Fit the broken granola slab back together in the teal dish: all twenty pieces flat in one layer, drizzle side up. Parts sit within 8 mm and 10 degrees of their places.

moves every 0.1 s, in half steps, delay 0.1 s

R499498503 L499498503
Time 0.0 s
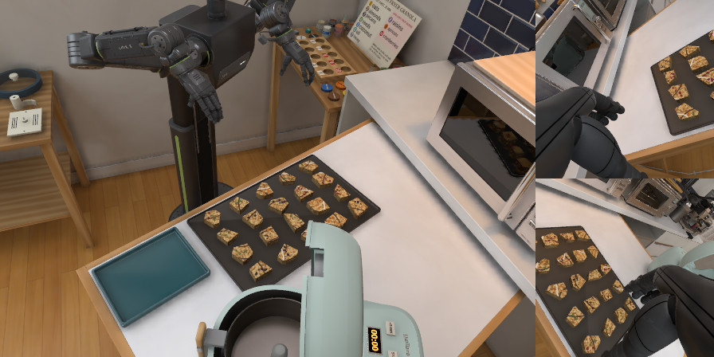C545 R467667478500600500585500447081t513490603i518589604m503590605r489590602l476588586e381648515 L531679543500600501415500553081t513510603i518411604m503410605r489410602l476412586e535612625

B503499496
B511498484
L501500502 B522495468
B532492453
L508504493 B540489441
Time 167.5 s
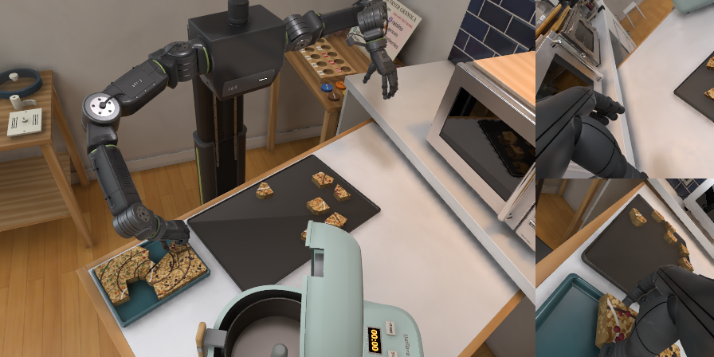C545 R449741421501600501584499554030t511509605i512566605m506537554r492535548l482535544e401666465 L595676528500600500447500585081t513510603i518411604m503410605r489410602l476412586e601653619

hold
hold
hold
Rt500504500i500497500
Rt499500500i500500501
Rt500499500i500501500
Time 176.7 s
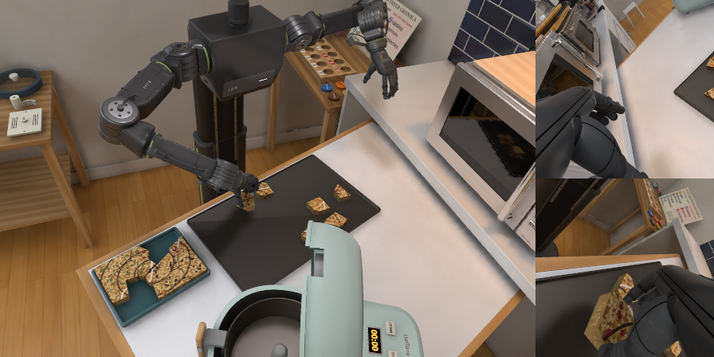C545 R496733459520598492537500593034t513507605i513570606m506537555r491535548l482534544e412664460 L595676528500600500447500585081t513510603i518411604m503410605r489410602l476412586e601653619

R354506423501552502500
R354506423501552502500
R352506422499552503500
R359508425499552503500
R370508432499548503500
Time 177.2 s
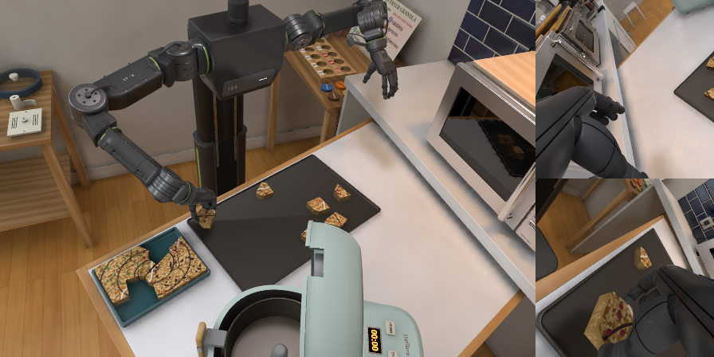C545 R464734442515598486570499571034t513507605i513570606m506537555r491535548l482534544e391664474 L595676528500600500447500585081t513510603i518411604m503410605r489410602l476412586e601653619

R393508444498540501500
R417506456498530501500
R444506472498520501500
R468502484
hold
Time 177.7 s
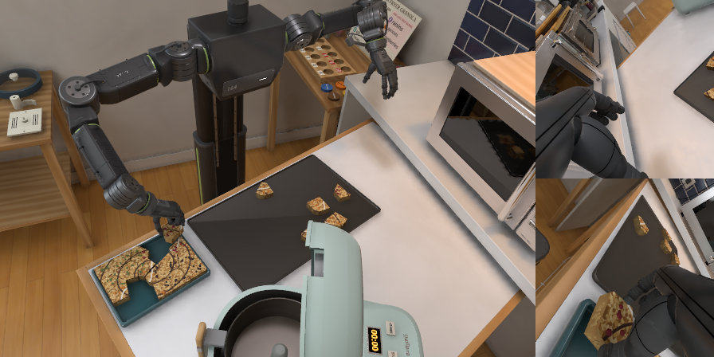C545 R443736430511598482586500550034t513507605i513570606m506537555r491535548l482534544e384664481 L595676528500600500447500585081t513510603i518411604m503410605r489410602l476412586e601653619

hold
hold
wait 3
R502498503
R505498504
hold
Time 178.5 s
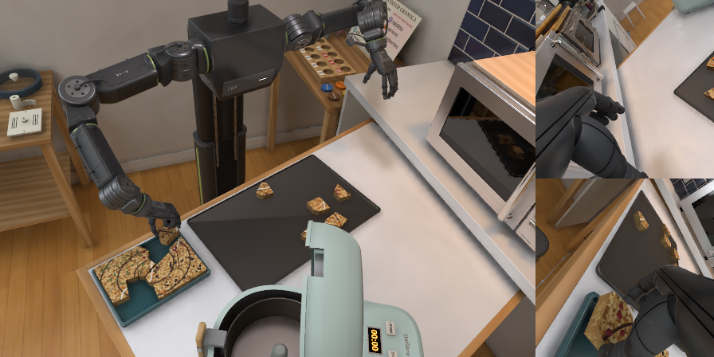C545 R442736429510598482587500549034t513507605i513570606m506537555r491535548l482534544e383664482 L595676528500600500447500585081t513510603i518411604m503410605r489410602l476412586e601653619

hold
hold
hold
R497502502502500499500
R496504500501500497500
R496510500
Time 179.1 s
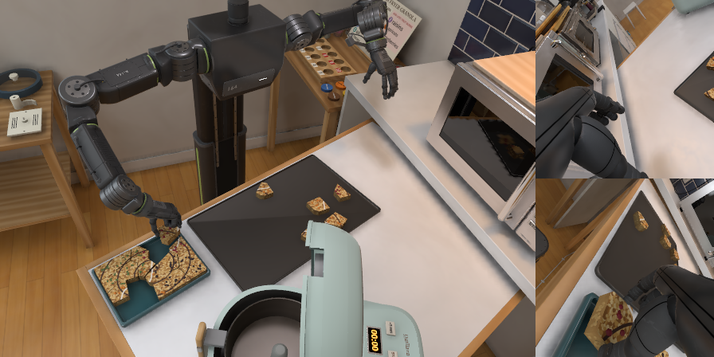C545 R442736429510598482587500549034t513507605i513570606m506537555r491535548l482534544e383664481 L595676528500600500447500585081t513510603i518411604m503410605r489410602l476412586e601653619

R497516499
R498516497
R498512492500502500500
R499510494
R499512498500502500500
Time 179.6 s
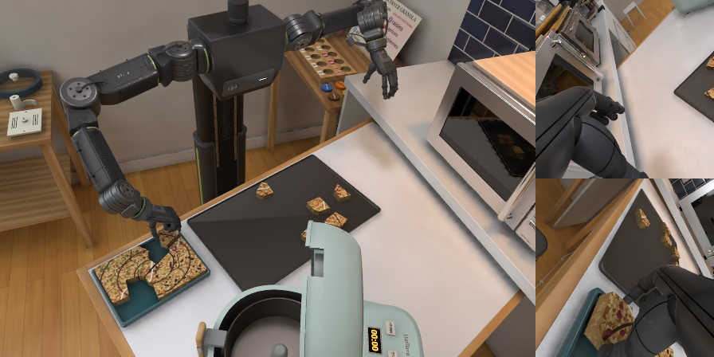C545 R442739428511598482588499548034t513507605i513570606m506537555r491535548l482534544e384665480 L595676528500600500447500585081t513510603i518411604m503410605r489410602l476412586e601653619

R501516506
R503520510
R503514510
R502508508
hold
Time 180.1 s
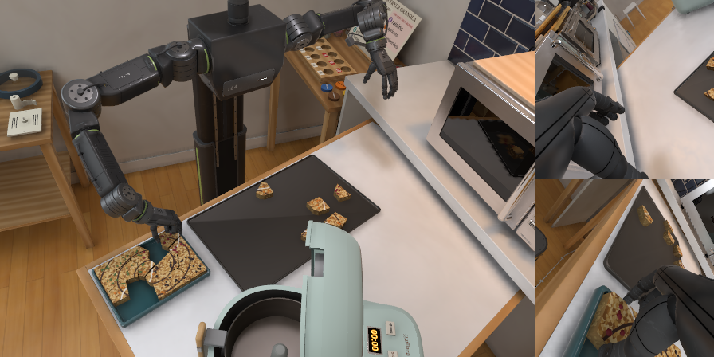C545 R442742429511598482588499548034t513507605i513570606m506537555r491535548l482534544e385665479 L595676528500600500447500585081t513510603i518411604m503410605r489410602l476412586e601653619

hold
Rt501508499
hold
R499498503500498500500t501506500i500494500
Rt500502500i500498500
Rt500499500i500501500
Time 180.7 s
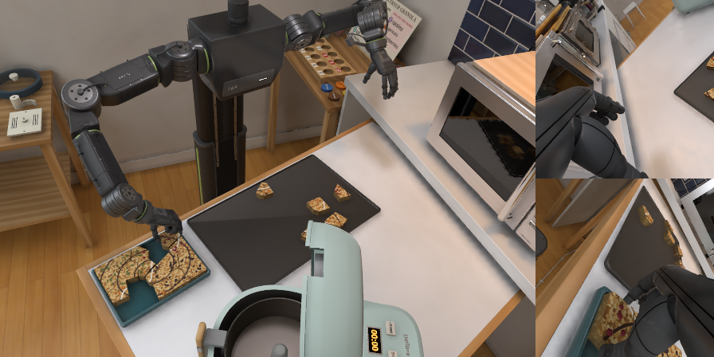C545 R442743429511598482588499548034t513507604i513570606m506537555r491535548l482534544e385665479 L595676528500600500447500585081t513510603i518411604m503410605r489410602l476412586e601653619

Rt500499500
Rt500498500i500502500
Rt500497500i500502500
Ri500502500
Rt500499500i500502500m500500502r500500502l500500501
Ri500502500m500500505r500498503l500499503
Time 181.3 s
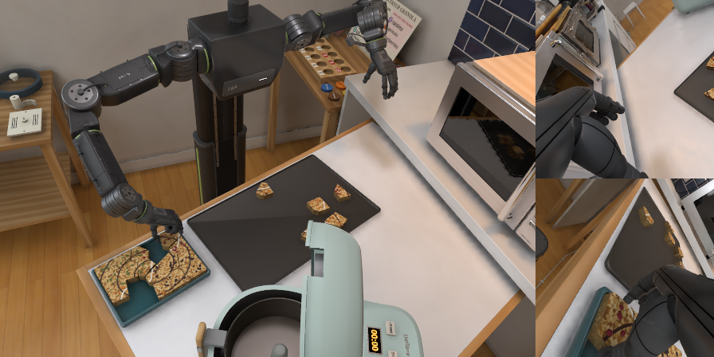C545 R442743429511598482588499548039t512504604i512573606m506537555r491535548l482534544e385665479 L595676528500600500447500585081t513510603i518411604m503410605r489410602l476412586e601653619

R501486502m500500505
R504472502m500500505r500498503l500500501
R517460509r500500502l500500501
R535456517r500500502l500500501
R564462527501500502500m500500501r500500502
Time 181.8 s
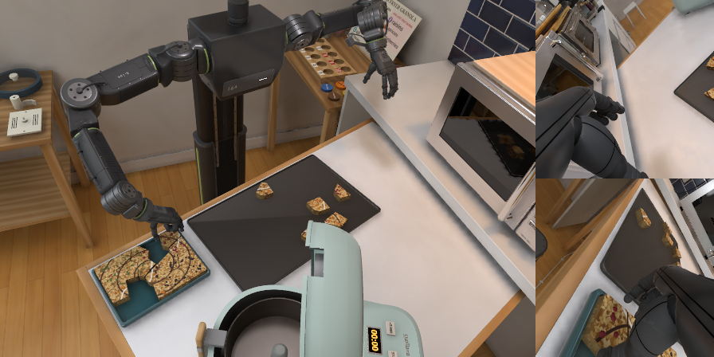C545 R442740429511598482588499548040t512503604i512575606m506537561r491533552l482534546e384665480 L595676528500600500447500585081t513510603i518411604m503410605r489410602l476412586e601653619

R593472536504498502500l500500501
R622482547506498503500l501500501e535496461 Le499500498
R643486555506496503500r500501501l501500501e552494446
R655490560506496503500l500500501e565490437
R660490564506496503500l500500501
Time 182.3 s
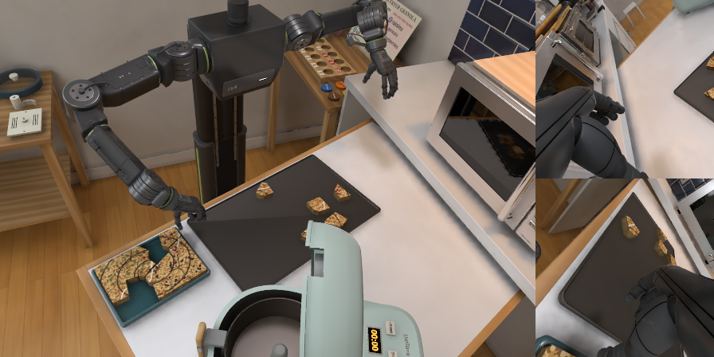C545 R461734436509598485587499549040t512503604i512575606m506537562r491533555l482533548e388664476 L595676528500600500447500585081t513510603i518411604m503410605r489410602l476412586e601653619

R663492565506498503500
R664494567506498503500
R664496567505496501500e625492429
R664498567505496501500e637490437
R664500567505496501500e648488444
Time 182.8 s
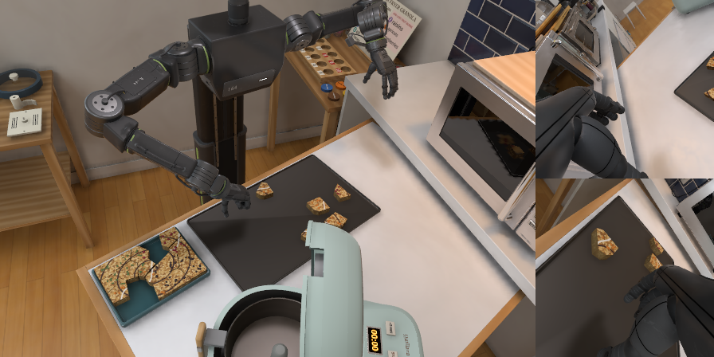C545 R490733447506599489586500551040t512504604i512575606m506537562r491534555l482533549e407663462 L595676528500600500447500585081t513510603i518411604m503410605r489410602l476412586e601653619

R664500567506498503500e657492455
R663502565506498503500e662498468
R663504565506498503500e666504480
R663506565505498501500e669508496
R664506564505496501500e667516512
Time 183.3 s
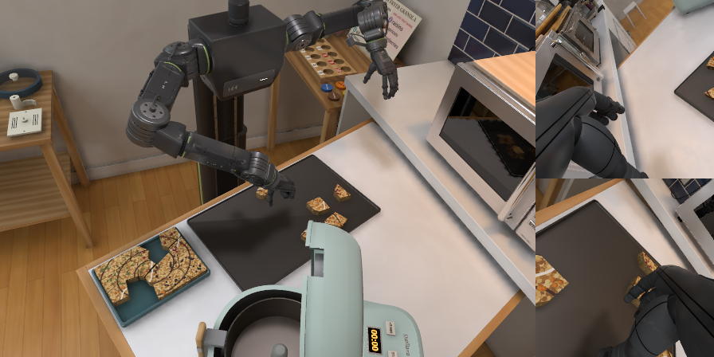C545 R526734460503600494585501553040t512504604i512575606m506537562r491534555l482533549e437661453 L595676528500600500447500585081t513510603i518411604m503410605r489410602l476412586e601653619

R664508564505496501500e666522526
R663510565505498501500
R649512561505498501500
R632512555
R604510544503498501500
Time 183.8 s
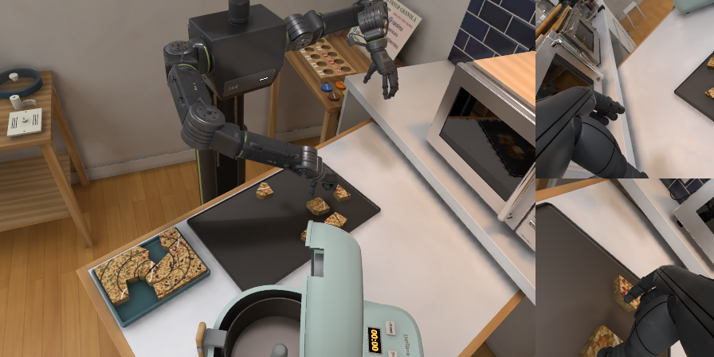C545 R558736473500600498584501555040t512504604i512575606m506537562r491534555l482533549e470665458 L595676528500600500447500585081t513510603i518411604m503410605r489410602l476412586e601653619

R576508532
R544506520
hold
R505500504
hold
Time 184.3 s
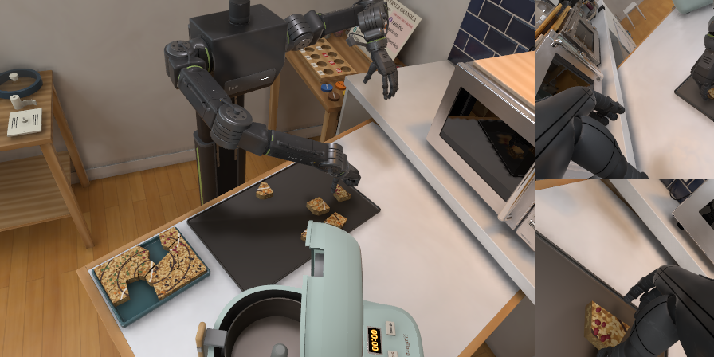C545 R573737479499600500583501556040t512504604i512575606m506537562r491534555l482533549e484671466 L595676528500600500447500585081t513510603i518411604m503410605r489410602l476412586e601653619

hold
hold
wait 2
R496498500
R495498499
hold
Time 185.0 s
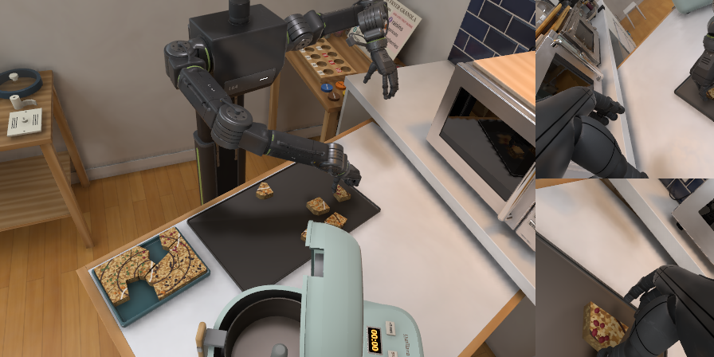C545 R573738479500600500583500555040t512504604i512575606m506537562r491534555l482533549e485671466 L595676528500600500447500585081t513510603i518411604m503410605r489410602l476412586e601653619

hold
hold
R496506500t500503500i500499500l501499501
R493512500502502499500t500505500i500497500
R493518500e501508502
R493520500t500504500i500497500
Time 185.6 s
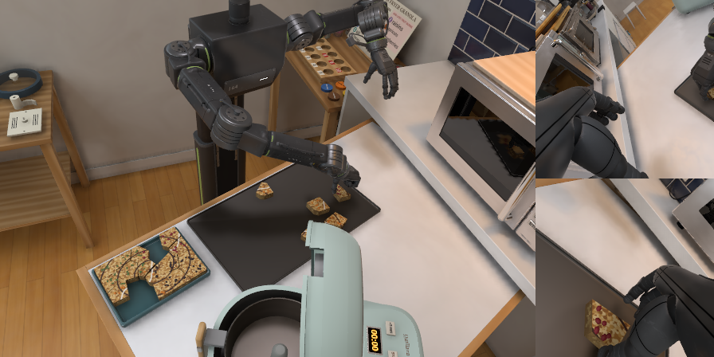C545 R573739479500600500583500555036t512507604i512573606m506537562r492534555l482533550e484671466 L595676528500600500447500585081t513510603i518411604m503410605r489410602l476412586e601653619

R496526500500500500500t500504500i500497500
R497528502i500497500
R497524502i500496500
Rt500502500i500498500
Rt501507499i501494499m500500498r500500498l500500498
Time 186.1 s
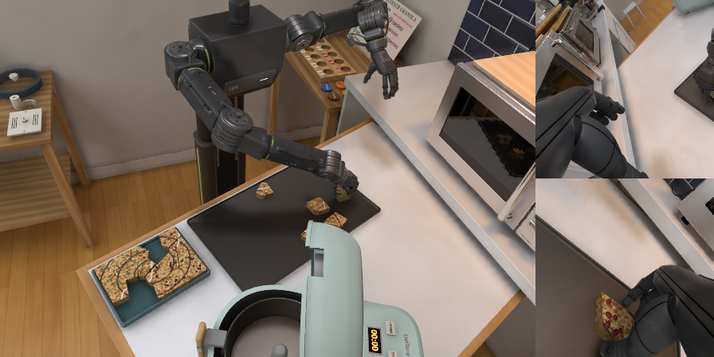C545 R573744479500600500584500555029t512511604i512568606m506537562r492534555l482533550e485674467 L595676528500600500447500585081t513510603i518411604m503410605r489410602l476412586e601653619

Rt500501500i500498500m499500500r500500501l500501500
Rt500499500i501500500m500500501r500500501
Ri500502500r500500501l500500501
Rt500502500i500497500
Rt500505500i500495500
Ri500495500
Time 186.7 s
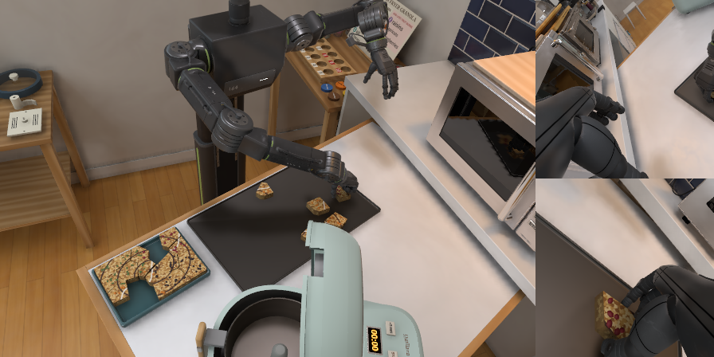C545 R573744479500600500584500555026t513513604i513566605m505537563r492534556l482533550e485674467 L595676528500600500447500585081t513510603i518411604m503410605r489410602l476412586e601653619

Rt500504500i500495500
Rt500499500i500495500
Rt500503500m500500499
Rt501508499i501493499m500500497r500500498l500500498
Ri501495499l501500498
R498496501t501510498i501492498m500500497r500500497
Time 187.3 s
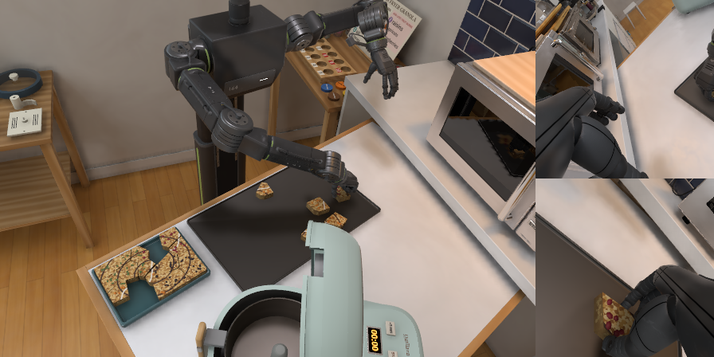C545 R573744479500600500584500555020t513516604i513560606m506537561r492534555l482533550e485674467 L595676528500600500447500585081t513510603i518411604m503410605r489410602l476412586e601653619

R498480501m500500497l501500498
R496462500500498500500r500500498
R487448501500490500500t500508499m500500497r500500498l500500498
R474446499500480500500
R458458499500464500500m500500498r500500498l500500498
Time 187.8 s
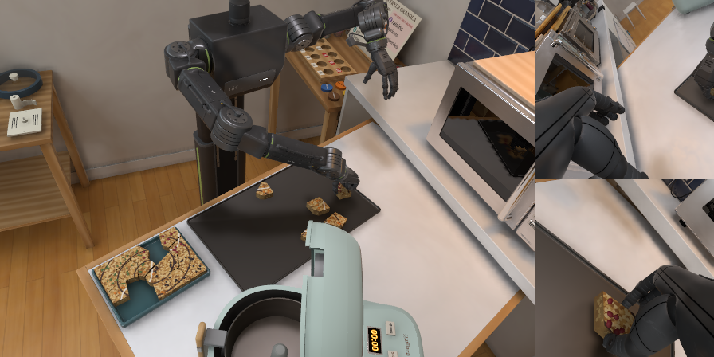C545 R573740479500600500583500556018t513518604i513560605m506537557r492534552l483533547e484672466 L595676528500600500447500585081t513510603i518411604m503410605r489410602l476412586e601653619

R441472498500448500500e473500486
R425484498500432500500e471508487
R411492498501418502500e478510490
R404498498503410501500m500501499r500501499l500501499e482512492
R401506497503408501500
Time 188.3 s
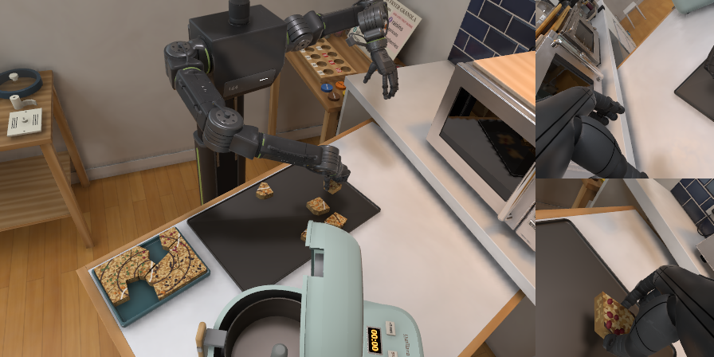C545 R562734478500600499558500581018t513517604i513560605m506537555r492533550l482533545e478671462 L595676528500600500447500585081t513510603i518411604m503410605r489410602l476412586e601653619

R408510498503414501500
R416514498501424502500e496496498
R432514498501440502500r500501499l500501500e499488498
R449512500501454502500e507484500
R468510500501472502500e508490502
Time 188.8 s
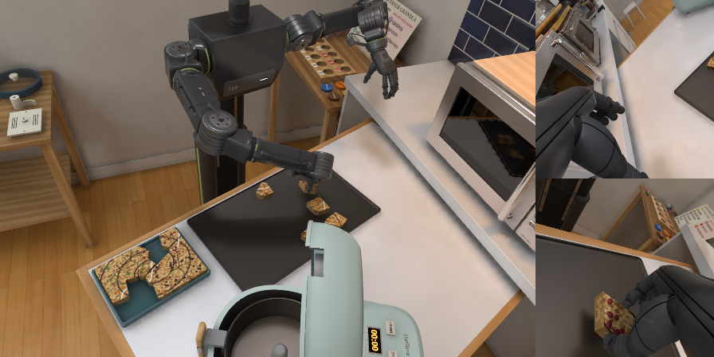C545 R545736477501600500507500600019t513517604i513560605m506538554r492534549l482534544e475672461 L595676528500600500447500585081t513510603i518411604m503410605r489410602l476412586e601653619

hold
hold
hold
hold
R494500501
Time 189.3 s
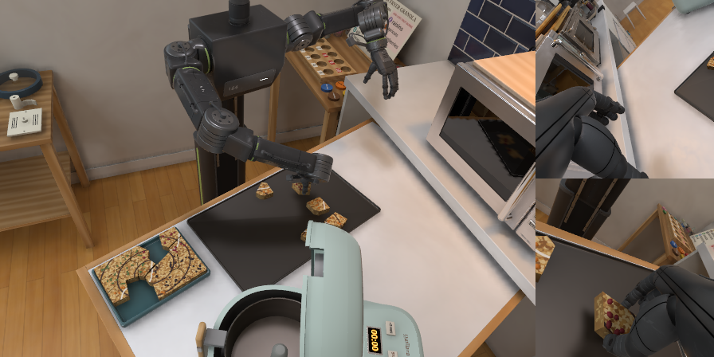C545 R541738477500600500495500600019t513517604i513560605m506538554r492535548l482535544e476670461 L595676528500600500447500585081t513510603i518411604m503410605r489410602l476412586e601653619

R492506502
R492518502
R494530501
R496534500
R496530500
R497520502
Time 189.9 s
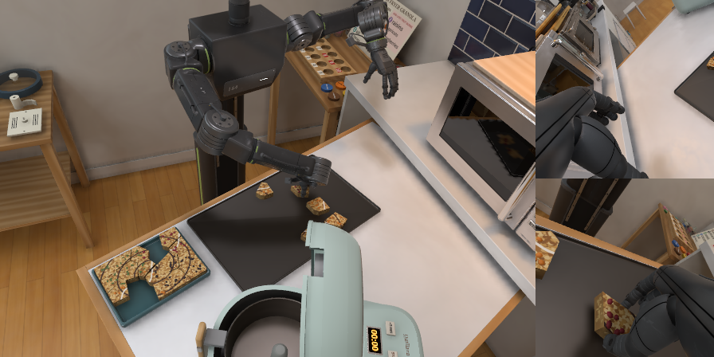C545 R540741477500600501495499600019t513517604i513560605m506538554r492535548l482535544e476673461 L595676528500600500447500585081t513510603i518411604m503410605r489410602l476412586e601653619

hold
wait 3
Rt500504499i500496499
Rt500499500i500499500
Ri500501500
Rt500499500i500502500
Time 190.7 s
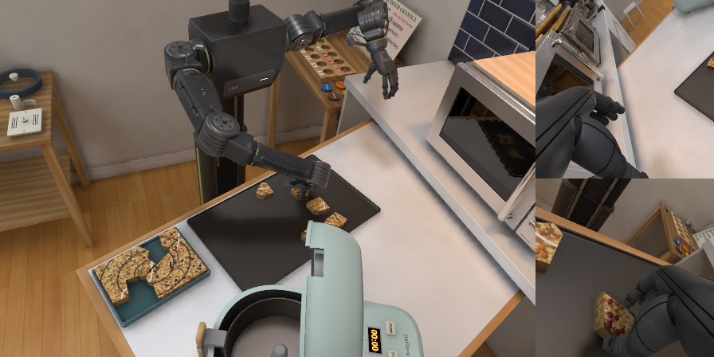C545 R540744477500600500495500600020t513517604i513561605m506538554r492535548l482535544e476674462 L595676528500600500447500585081t513510603i518411604m503410605r489410602l476412586e601653619

Rt500498500i500502500
Rt500497500i500503500
hold
Rt500499500m500499504r500500502l500500501
Rm500500505r500500503l501498503
Rm500500505r500499503e501514502
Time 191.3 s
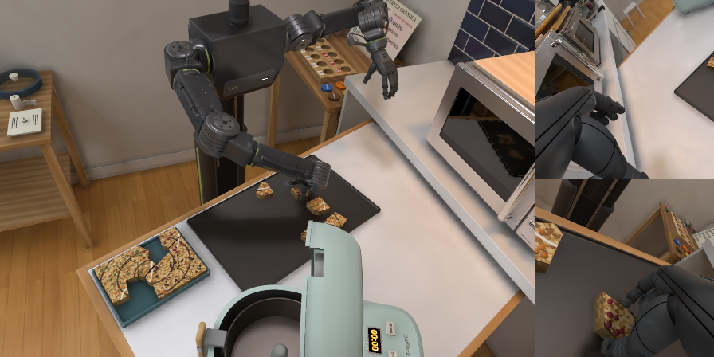C545 R540744477500600500495500600025t512513604i513565605m506537556r492535549l482535544e476674462 L595676528500600500447500585081t513510603i518411604m503410605r489410602l476412586e601653619

Rm500500504r500500502l500499502e495526503
R497490499m500499503r500500502l500500501e492530502
R497478499l500500501
R496466500500508500500r500500502l500500501
R497460502500518500500m500500501l500500501
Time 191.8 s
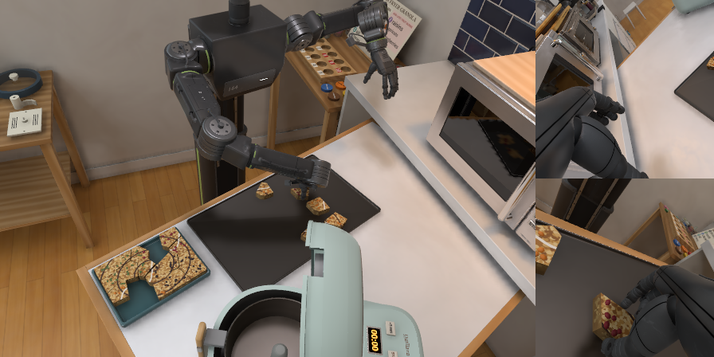C545 R541742477500600500495499600025t512513604i513565605m506536562r492535553l482533547e475678462 L595676528500600500447500585081t513510603i518411604m503410605r489410602l476412586e601653619

R497466502500534500500r499500502l500500501
R496478500502550499500l500500501
R496490500502568499500l500500501e443492478
R497494499502584499500r500499501l500500501e433488476
R496498500500594500500
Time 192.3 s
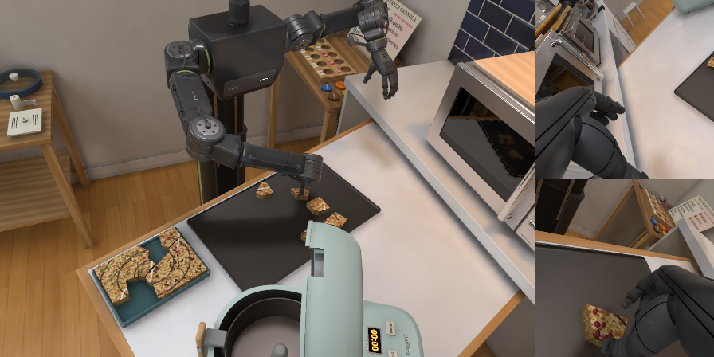C545 R541738477500600500524500597025t512513604i513565605m506536562r491535555l482533549e468676458 L595676528500600500447500585081t513510603i518411604m503410605r489410602l476412586e601653619

R497498502500600500500
R497498502502602499500e439464482
R497496502501602497500
R497496502501600497500
R497496502501596497500
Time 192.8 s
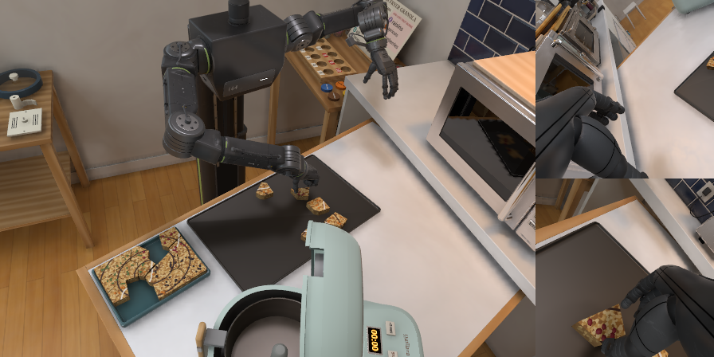C545 R540738477499600499576501565025t512513604i513565605m506536562r491534556l482533550e455670454 L595676528500600500447500585081t513510603i518411604m503410605r489410602l476412586e601653619

R496498505502592499500
R497498506503594498500
R499496505501598497500
R501496502500602496500e494556501
R501494497497604495500
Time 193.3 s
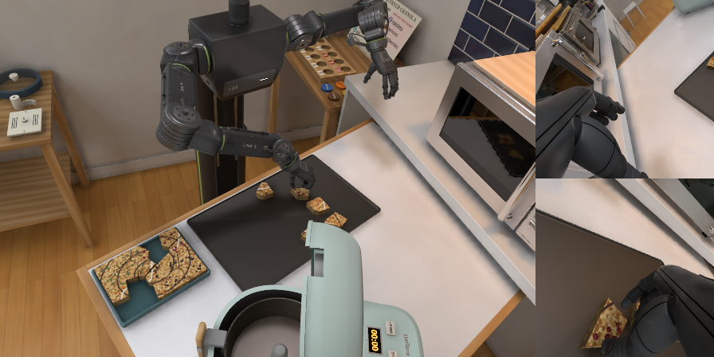C545 R540738478498600500600502499025t512513604i513565605m506536562r491534556l482533550e452663454 L595676528500600500447500585081t513510603i518411604m503410605r489410602l476412586e601653619

R501494497498606497500
R502496499498606497500e544544512
R500496500499606498500e569514515
R500498500497604499500e592474518
R498500501498604501500e613436527
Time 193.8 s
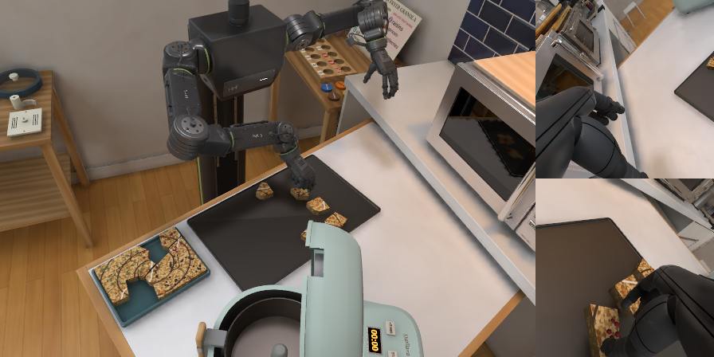C545 R541737478500600501575501434025t512513604i513565605m506536562r491534556l482533550e457672455 L595676528500600500447500585081t513510603i518411604m503410605r489410602l476412586e601653619

R497498499498600501500e628400541 Le500498500
R497498499497592502500e626392554
R495496496497580502500e607408556
R495494496497564502500e580432550
R495494496498548501500e554460538
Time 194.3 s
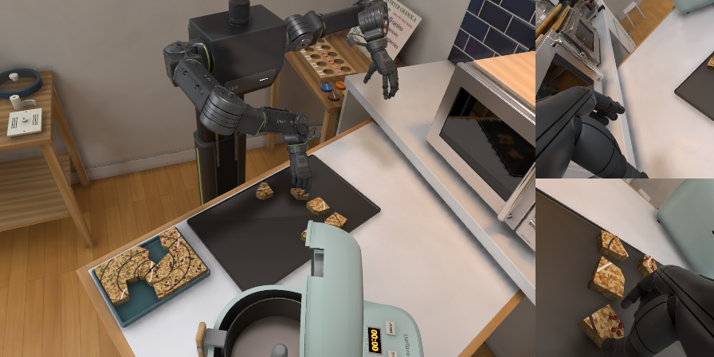C545 R541738478501600501523500403025t512513604i513565605m506536562r491534556l482533550e479656462 L595676528500600500447500585081t513510603i518411604m503410605r489410602l476412586e601653619

hold
hold
R496498500
hold
hold
R497512502499500503500t500499500i500502500e512496509
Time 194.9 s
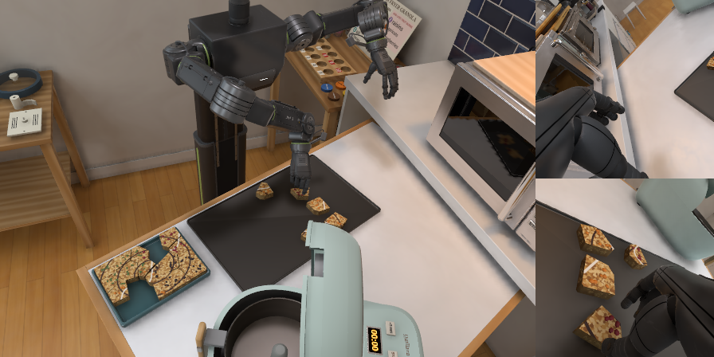C545 R541737477501600500507500400025t512513604i513565605m506536562r491534556l482533550e486651467 L595676528500600500447500585081t513510603i518411604m503410605r489410602l476412586e601653619

R497526502499502503500t500498500e524496518
R497536502e527504519
R497536502e518514511
R497526502e510514506
hold
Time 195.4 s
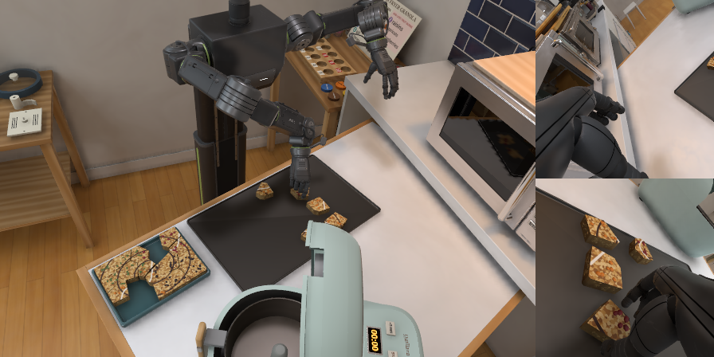C545 R541742478499600500506500400027t512512604i513567605m506536562r491534556l482533550e489651469 L595676528500600500447500585081t513510603i518411604m503410605r489410602l476412586e601653619

hold
R497500499
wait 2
Rt500506500i500495500
hold
Ri500495500
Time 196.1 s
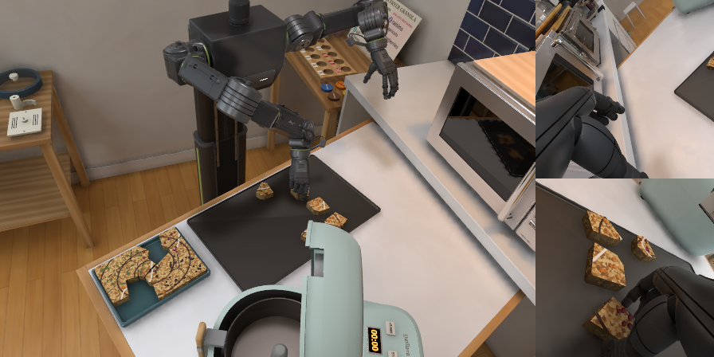C545 R541744477499600500506500400026t512512605i513566605m506536562r491534556l482533550e490653469 L595676528500600500447500585081t513510603i518411604m503410605r489410602l476412586e601653619

Rt500504500i500495500
Rt501500500i500499500
Rt500505499i500495499m500500499r500500499
Rt501508498i501493498m500500497r500500497l501500498
hold
R497488502t500508499i501492499m500500497
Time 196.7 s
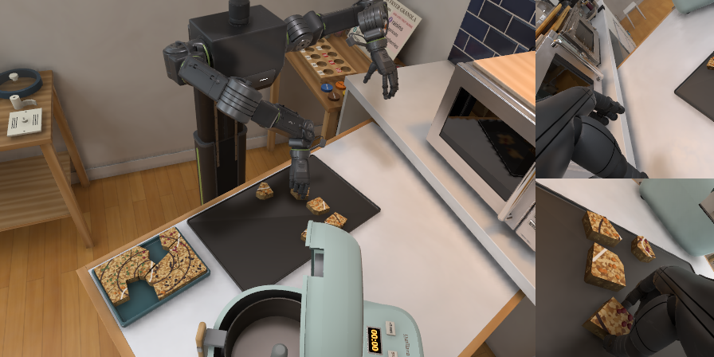C545 R541744477499600500506500400019t513517604i513561605m506537561r491534555l482533549e490653469 L595676528500600500447500585081t513510603i518411604m503410605r489410602l476412586e601653619

R497472502m500500497r500500498l500500498
R489456497500498500500r500500498
R473448490500496500500m500500497r500500498l500500498
R449454476500494500500e448454475
R423468464500490500500m500500498r500501498l501501498e429458465
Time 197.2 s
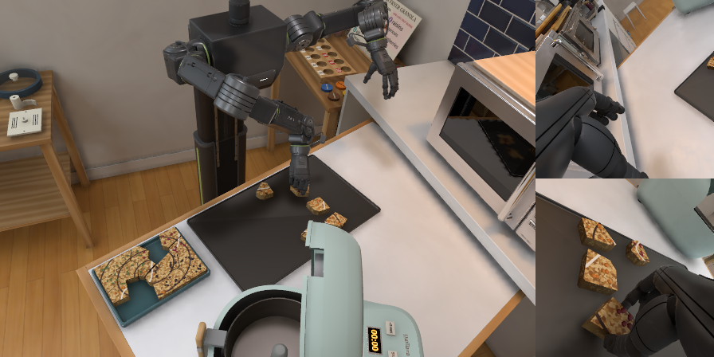C545 R540738477499600500507500400018t512518604i513561605m506537557r491534551l482533546e487649468 L595676528500600500447500585081t513510603i518411604m503410605r489410602l476412586e601653619

R396480449500488500500e406458458
R371488438501484502500e381462454
R354492432501482502500e358464455
R346494430501480502500e339470462
R345494428500480500500e304500466
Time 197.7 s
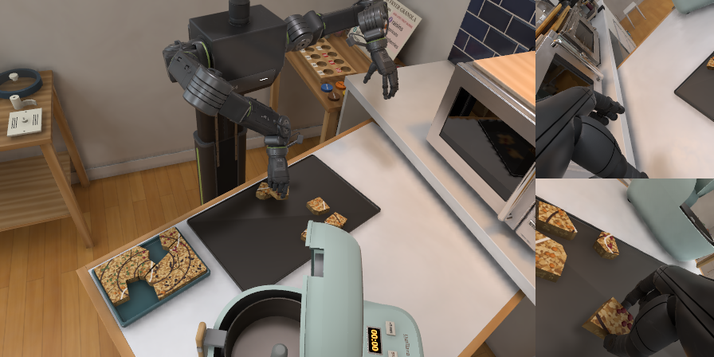C545 R520734467499600500516500401018t512518604i513560605m506537555r492534549l482534544e468640460 L595676528500600500447500585081t513510603i518411604m503410605r489410602l476412586e601653619

R346496430502480499500e268534480
R346498430500482500500m500501499r500501499l500501500e240568503
R345500428500482500500e232586540
R344502427500482500500e237602581
R343502425500480500500e260604617
